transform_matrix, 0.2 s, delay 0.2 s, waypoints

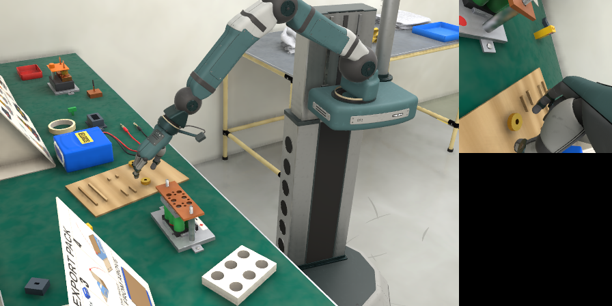R 94 -676 50, -35 -21 -91, 53 -85 -1, 31, tips 15 15 124, 16 78 125, 7 44 75. Base. Camera 1331 -845 776, -83 28 -48, 32 95 1
matrix: 0.774 0.530 -0.347 0.094 0.487 -0.848 -0.210 -0.676 -0.405 -0.006 -0.914 0.050; gripper: 0.031; thumb: 0.015 0.015 0.124; index: 0.016 0.078 0.125; middle: 0.007 0.044 0.075
base: 0.000 0.000 0.000

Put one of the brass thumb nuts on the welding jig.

matrix: 0.773 0.532 -0.344 0.099 0.488 -0.846 -0.214 -0.675 -0.405 -0.003 -0.914 0.046; gripper: 0.026; thumb: 0.015 0.019 0.124; index: 0.015 0.074 0.125; middle: 0.005 0.044 0.075
